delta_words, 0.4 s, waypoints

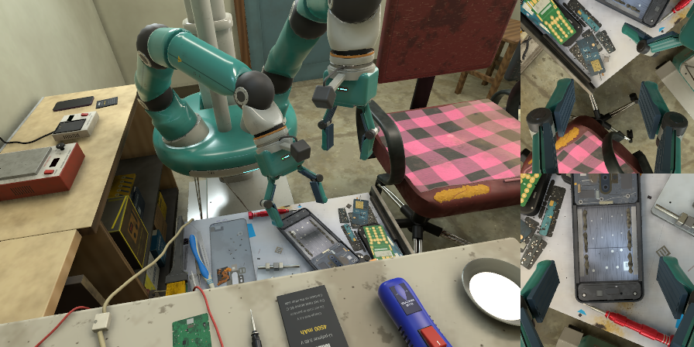R 36 451 393, 30 82 -49, -86 0 -52, 87. L 121 344 445, 1 99 -16, -80 10 60, 59. Camera 498, -6 66 75, 100 9 0

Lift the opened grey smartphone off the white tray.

R right 6 down 33 near 9 L up 1
